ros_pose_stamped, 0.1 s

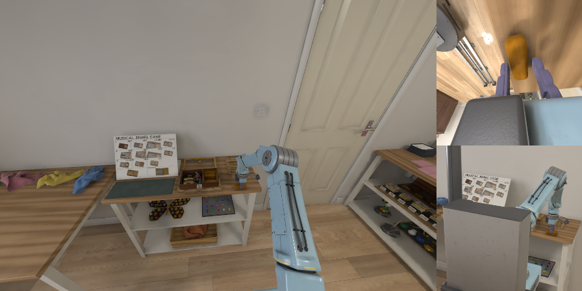R 671 -35 831, 0 0 -100, 100 1 0, 35. Base. Camera 30 176 1534, 85 -8 -52, -10 -100 0
pose: {position: {x: 0.6706, y: -0.0350, z: 0.8312}, orientation: {x: 0.704, y: 0.711, z: 0.000, w: 0.000}}
gripper: {position: 0.0355}
base: {forward: 0.0000, left: 0.0000, turn_left: 0.000}

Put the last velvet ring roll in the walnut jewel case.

pose: {position: {x: 0.6703, y: -0.0351, z: 0.8314}, orientation: {x: 0.704, y: 0.711, z: 0.006, w: 0.001}}
gripper: {position: 0.0185}
